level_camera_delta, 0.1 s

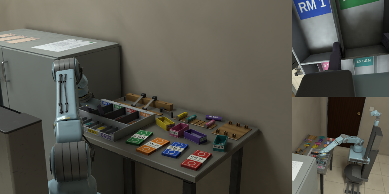R -271 683 1782, 26 91 33, 78 0 -63, 72. Base. Camera 724, 0 32 95, 100 1 0

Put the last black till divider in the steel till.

R500492500500500500500 B500500500
